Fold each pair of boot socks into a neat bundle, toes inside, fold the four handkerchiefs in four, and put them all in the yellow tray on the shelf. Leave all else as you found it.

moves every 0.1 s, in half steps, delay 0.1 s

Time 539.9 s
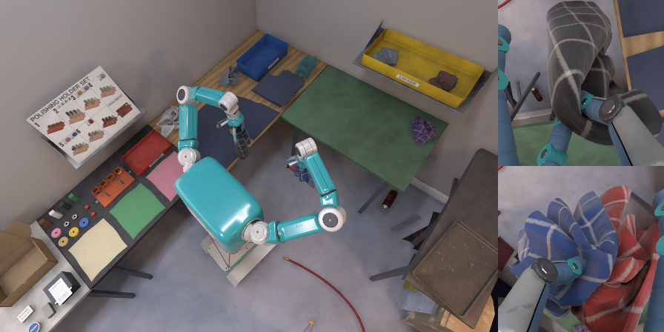C563 R545793396506599513540486591001t500498622i576500622m500512623r416500618e562766324 L467793451513599497404514524000t500501623i575500622m500491628r425500622e405768490

B509447506
B520448487
B536448501
B549450509
B557452508
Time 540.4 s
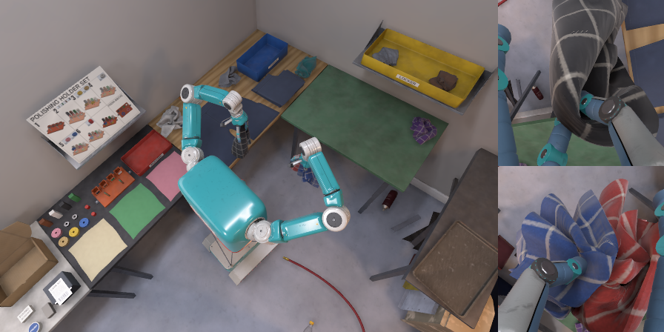C563 R549793396506599513541485590001t500498622i576500622m500512623r416500618e568766327 L471793452514599497404514525000t500501623i575500622m500491628r425500622e412768494

B562452506
B563452506
B560453508
B552453510
B540453513
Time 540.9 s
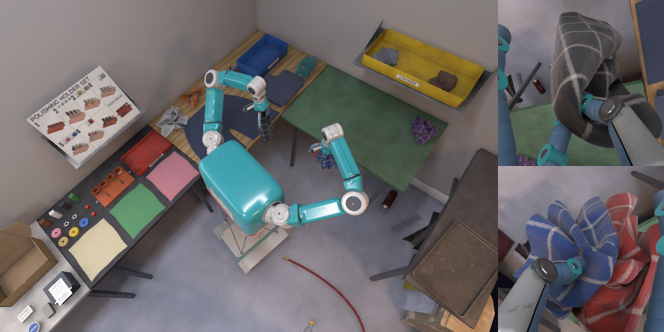C563 R575794413506599512546486588001t500498622i576500622m500512623r416500618e588766340 L501794473513599496405514530000t500501623i575500622m500491628r425500622e441768515

B526453518
hold
hold
B506454510
B507455494
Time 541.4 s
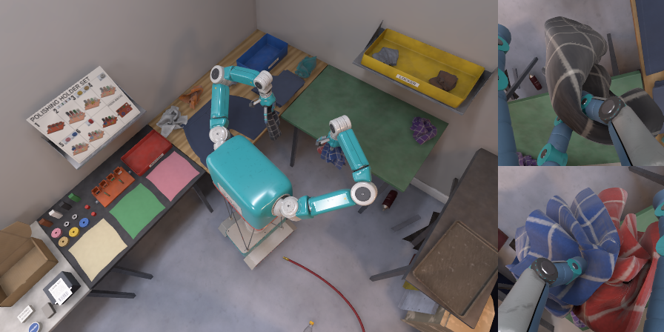C563 R581793422506599513543486589001t500498622i576500622m500512623r416500618e597766350 L505793479513599496405514527000t500501623i575500622m500491628r425500622e445768520

B508455498
B508454508
B509454510
B510454509
B510454514
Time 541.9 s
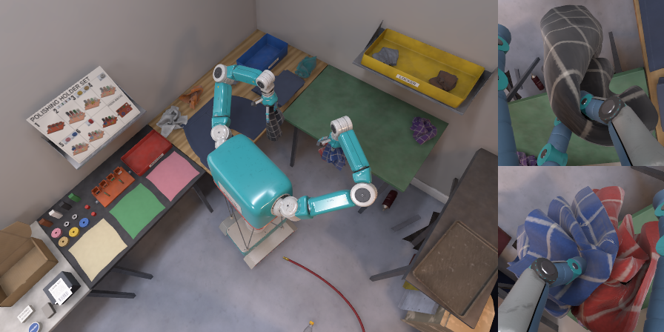C563 R583793419507599512546486588001t500498622i576500622m500512623r416500618e596766347 L510793480513599496406514530000t500501623i575500622m500491628r425500622e451768523

B510454517
B511454517
B512454517
B512454519
B512454520
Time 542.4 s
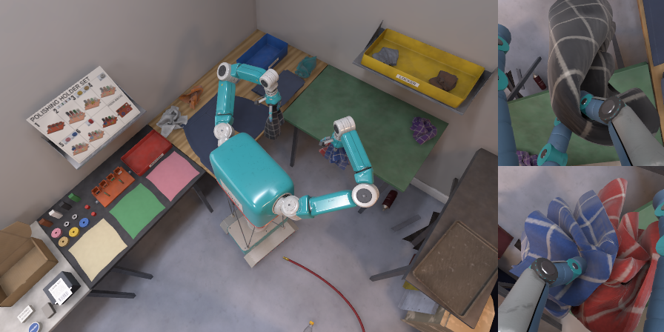C563 R587793419507599512548486587001t500498622i576500622m500512623r416500618e598766347 L514793481513599495406514532000t500501623i575500622m500491628r425500622e456768525

B513454520
B514454520
B514454520
B514454520
B514454520
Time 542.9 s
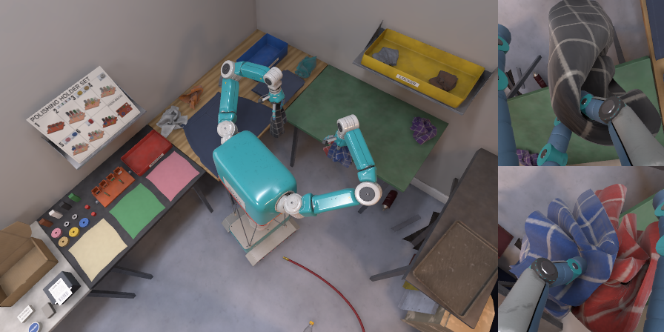C563 R591794421507599512548486586001t500498622i576500622m500512623r416500618e601766349 L519794484513599495407514533000t500501623i575500622m500491628r425500622e460768528

B515454520
B516454520
B515454519
B515454519
B516454520
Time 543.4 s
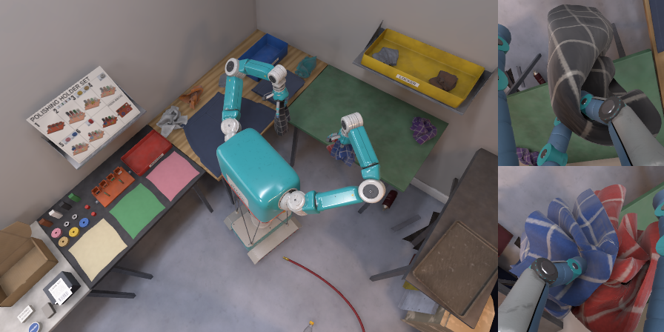C563 R596794424507599512549486586001t500498622i576500622m500512623r416500618e605766351 L524794487513599495407514534000t500501623i575500622m500491628r425500622e466768532

B516454520
B516454519
B516455519
B516455519
B516455520
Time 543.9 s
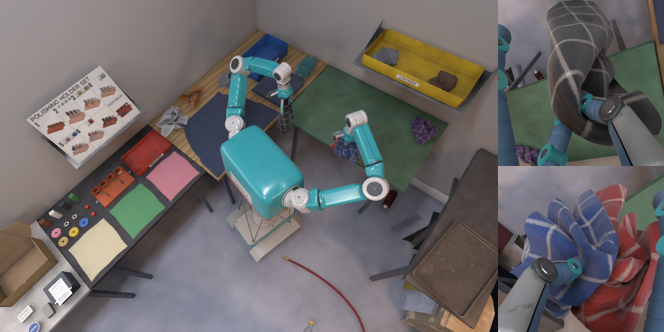C563 R600794426507599512550486585001t500498622i576500622m500512623r416500618e609766353 L530794490513599495407514535000t500501623i575500622m500491628r425500622e472768536

B516455520
B516455519
B516455519
B516455520
B515455520
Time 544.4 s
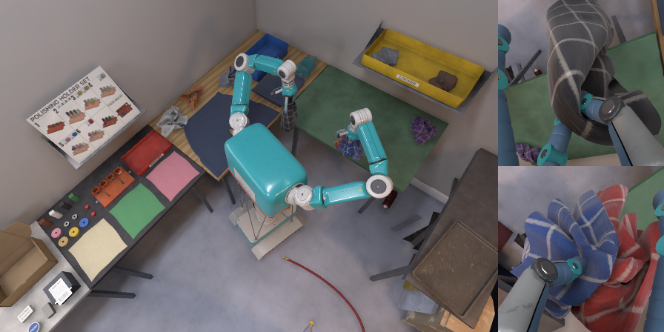C563 R605794428507599512551486585001t500498622i576500622m500512623r416500618e614766356 L535794493513599495408514536000t500501623i575500622m500491628r425500622e478768540

B515455520
B515455520
B514455520
B514455520
B514455520
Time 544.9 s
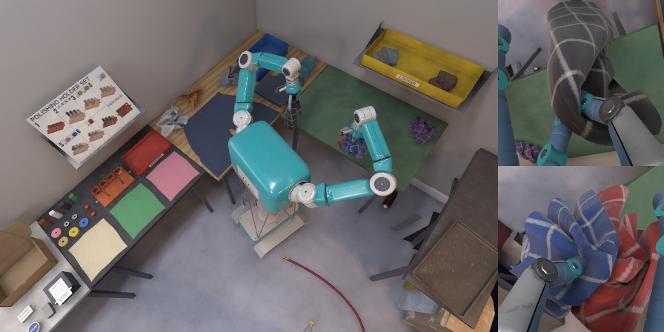C563 R610794431507599512552486584001t500498622i576500622m500512623r416500618e618766358 L541794496513599495408514537000t500501623i575500622m500491628r425500622e484768543

B513455520
B513455520
B513455520
R497496499 B512455521
B511455521
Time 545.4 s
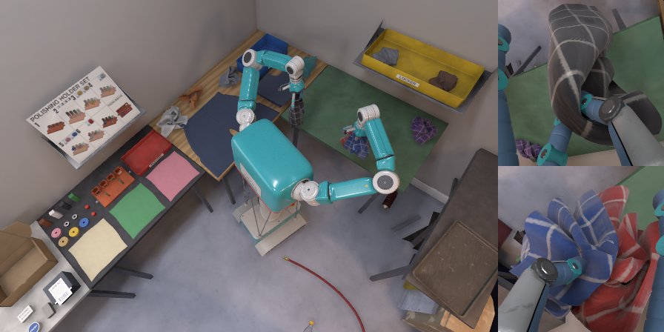C563 R614793433508599512553486584001t500498622i576500622m500512623r416500618e621766360 L545793498513599495408514537000t500501623i575500622m500491628r425500622e489768546

B511455521
B510455520
B509456520
B509456518
L495496498 B508456515
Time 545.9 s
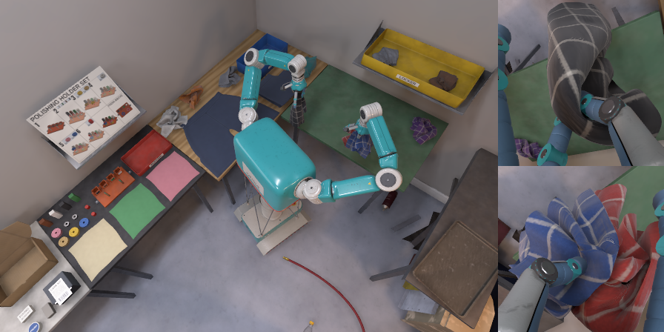C563 R617794435507599512552486584001t500498622i576500622m500512623r416500618e624766362 L548794501512599495408514537000t500501623i575500622m500491628r425500622e491768547

B507456515
B507456510
hold
B506457507
hold
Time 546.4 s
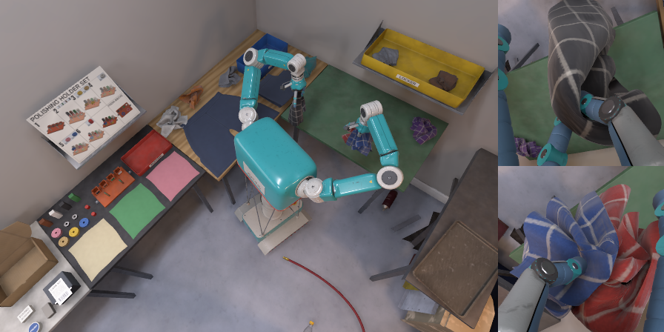C563 R618793438507599512550486585001t500498622i576500622m500512623r416500618e626766365 L547793502513599495407514535000t500501623i575500622m500491628r425500622e489768548

hold
B506457500
B508457497
B510457504
B511457512
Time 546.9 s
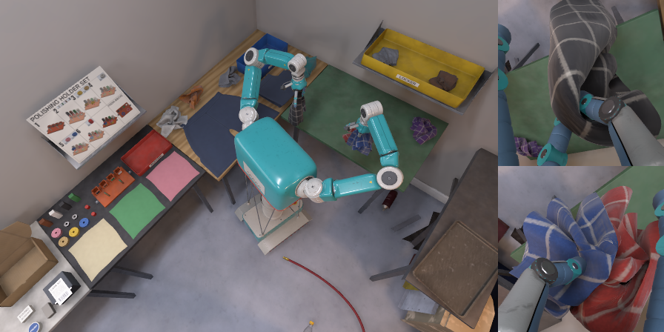C563 R618793436508599512552486584001t500498622i576500622m500512623r416500618e626766363 L549793501513599495408514537000t500501623i575500622m500491628r425500622e493768549

B512456517
B513456519
B514456520
B515456520
B515456519
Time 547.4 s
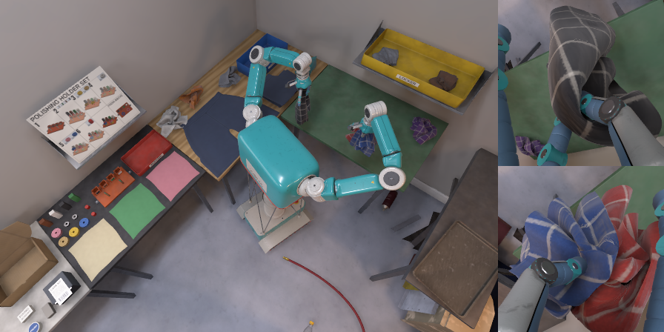C563 R622793437508599512554486583001t500498622i576500622m500512623r416500618e628766364 L554793503513599494409514539000t500501623i575500622m500491628r425500622e499768552

B515456519
B514456520
B514456520
B513456520
B512456520
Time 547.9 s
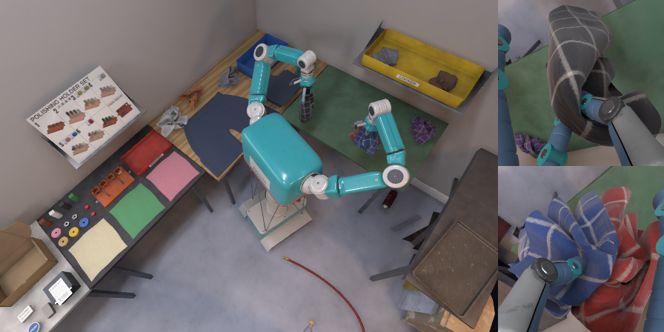C563 R627793439508599512555486583001t500498622i576500622m500512623r416500618e632766365 L560793506513599494409514540000t500501623i575500622m500491628r425500622e505768555

B511456521
B510456521
B508456521
B507457521
hold
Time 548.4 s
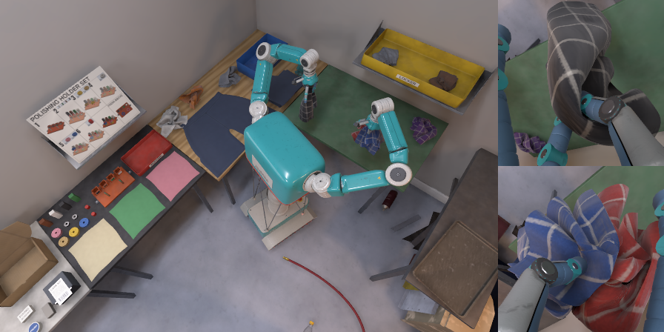C563 R630793442508599512554486583001t500498622i576500622m500512623r416500618e636766368 L562793508512599494409514539000t500501623i575500622m500491628r425500622e506768557

B507458505
B509458498
B511458505
B511458516
hold
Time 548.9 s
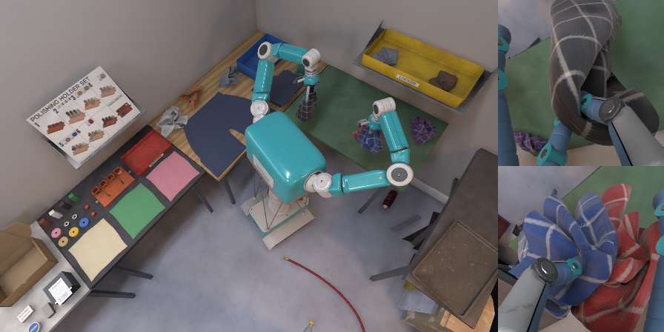C563 R631793440508599512555486582001t500498622i576500622m500512623r416500618e637766367 L565793508513599494409514540000t500501623i575500622m500491628r425500622e511768558

hold
hold
hold
hold
hold
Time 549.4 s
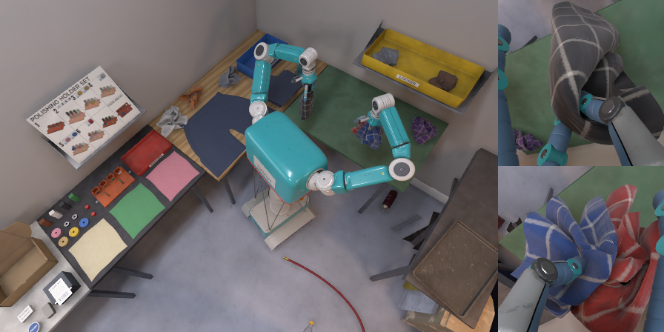C563 R632793445507599512552486585001t500498622i576500622m500512623r416500618e640766372 L562793510513599495408514536000t500501623i575500622m500491628r425500622e506768557

hold
hold
hold
hold
B500500500
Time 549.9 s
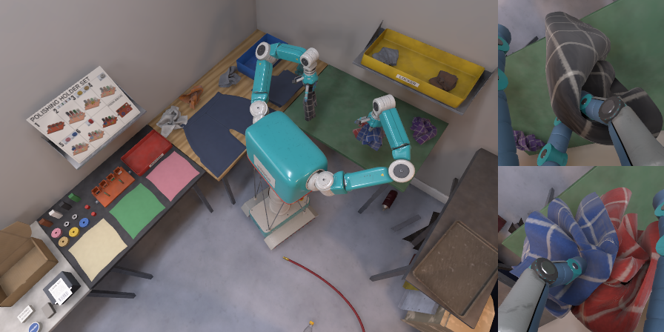C563 R632793444508599512553486584001t500498622i576500622m500512623r416500618e639766371 L563793510513599495408514537000t500501623i575500622m500491628r425500622e507768557

hold
hold
R498498505500498500500 L495496503500498500500
R499498512 L495500507
R496496500 L495496498
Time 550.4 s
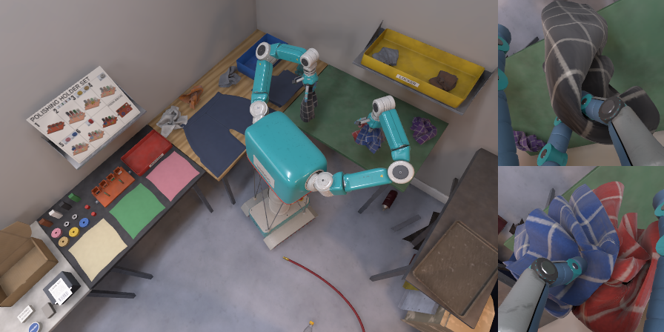C563 R632793444508599512553486584001t500498622i576500622m500512623r416500618e638766371 L563793510512599495408514537000t500501623i575500622m500491628r425500622e507768557

R496494491 L498494492
R499498494
R501500497500502500500 L504500500500502500500
hold
hold
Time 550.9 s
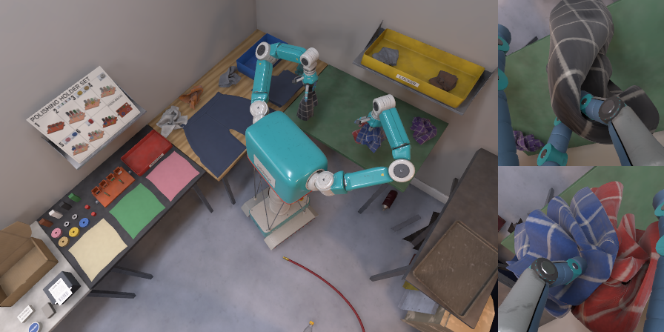C563 R632794445508599512552486584001t500498622i576500622m500512623r416500618e639766371 L563793510512599495408513537000t500501623i575500622m500491628r425500622e507768557

hold
R499496498
hold
hold
hold
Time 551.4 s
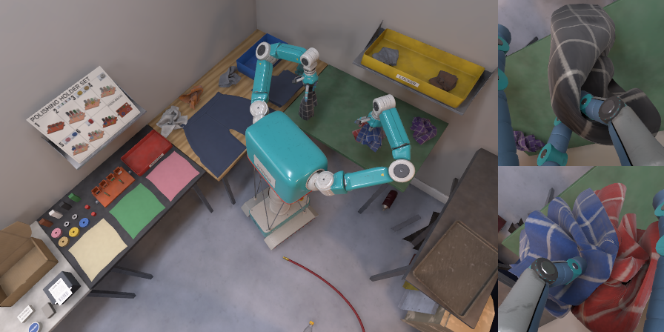C563 R632793444508599512553486584001t500498622i576500622m500512623r416500618e639766371 L563793510512599495408514537000t500501623i575500622m500491628r425500622e507768557

hold
hold
hold
hold
hold
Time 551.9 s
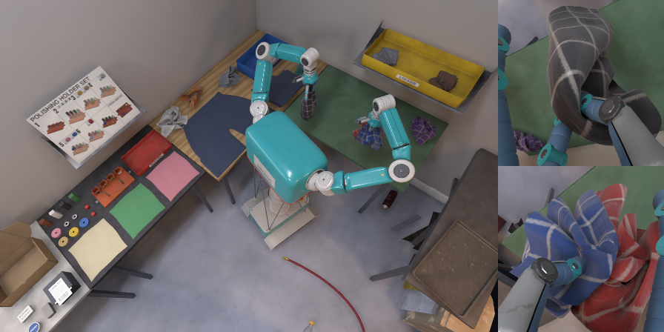C563 R632793444508599512553486584001t500498622i576500622m500512623r416500618e639766371 L563793510512599495408514537000t500501623i575500622m500491628r425500622e507768557

hold
hold
hold
hold
hold
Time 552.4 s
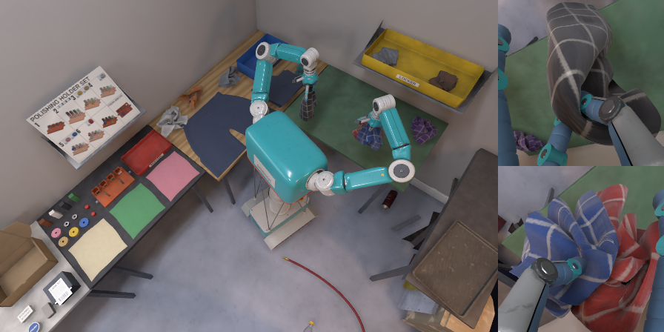C563 R632793444508599512553486584001t500498622i576500622m500512623r416500618e639766371 L563793510512599495408514537000t500501623i575500622m500491628r425500622e507768557

hold
hold
B501500501
B508500509
B522500526
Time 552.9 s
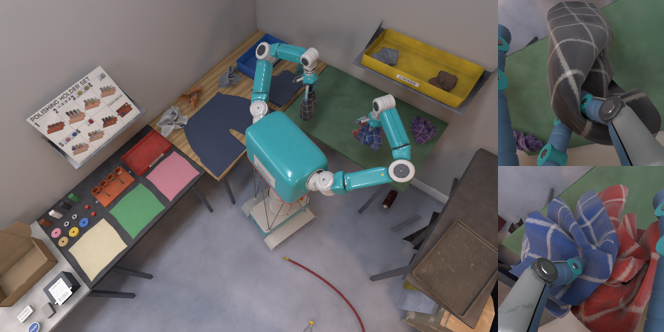C563 R632793444508599512553486584001t500498622i576500622m500512623r416500618e639766371 L563793510513599495408514537000t500501623i575500622m500491628r425500622e507768558

R504500504 B535502548
R505502511 L504502509 B545503564
B549504570
L497496499 B548506563
B540507546
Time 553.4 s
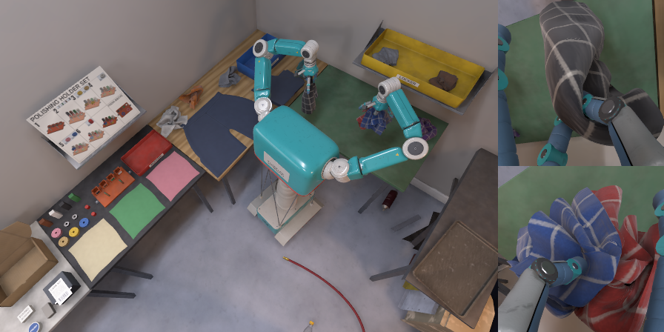C563 R642793468506599513541486590001t500498622i576500622m500512623r416500618e662766402 L565793524513599496404514525000t500501623i575500622m500491628r425500622e502768564

B528509522
L497496495 B513510495
R496494488
hold
hold
